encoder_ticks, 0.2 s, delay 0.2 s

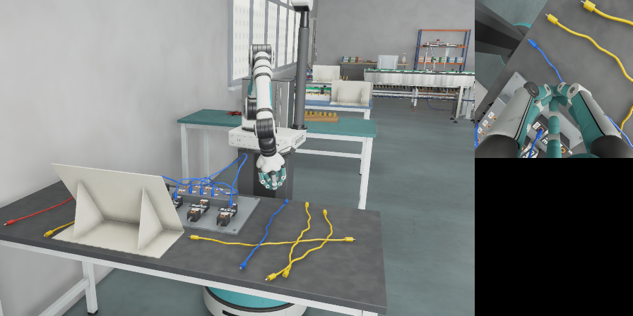R joints -25 37 94 11 66 26, 501 256 955, -32 4 -95, 94 -11 -33, 10, tips 0 -14 147, 10 -4 146, 7 10 147, -7 10 147, -11 -4 146. Torso joints 704. Base. Camera 1888 733 1499, -87 -40 -29, -42 91 1
1762,2469,3116,2174,2794,2339,10,0,-14,147,10,-4,146,7,10,147,-7,10,147,-11,-4,146,704,0,0,2048

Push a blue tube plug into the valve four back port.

1749,2541,3149,2190,2691,2324,8,0,-12,147,11,-4,147,7,11,147,-7,10,146,-12,-4,147,704,0,0,2048
